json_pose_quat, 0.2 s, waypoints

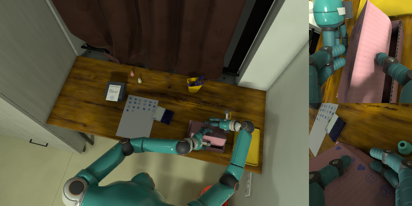R 583 -309 929, 21 74 -64, 52 -64 -57, 29, tips 0 -24 145, 12 23 147, -12 23 147. L 473 -308 982, 55 -55 -63, -81 -16 -56, 48, tips 0 34 145, 12 -32 147, -12 -32 147. Base. Camera 44 -156 2242, 41 13 -90, 23 -97 -4
{"right": {"position": [0.583, -0.309, 0.929], "rotation": [0.371, -0.881, -0.206, -0.208], "gripper": 0.029, "thumb": [0.000, -0.024, 0.145], "index": [0.012, 0.023, 0.147], "middle": [-0.012, 0.023, 0.147]}, "left": {"position": [0.473, -0.308, 0.982], "rotation": [0.005, -0.629, 0.648, -0.430], "gripper": 0.048, "thumb": [0.000, 0.034, 0.145], "index": [0.012, -0.032, 0.147], "middle": [-0.012, -0.032, 0.147]}, "base": [0.000, 0.000, 0.000]}

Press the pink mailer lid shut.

{"right": {"position": [0.581, -0.309, 0.926], "rotation": [0.373, -0.882, -0.203, -0.203], "index": [0.012, 0.022, 0.147], "middle": [-0.012, 0.022, 0.147]}, "left": {"position": [0.475, -0.308, 0.979], "rotation": [0.004, -0.631, 0.647, -0.428], "gripper": 0.049, "thumb": [0.000, 0.034, 0.146], "middle": [-0.012, -0.031, 0.147]}}
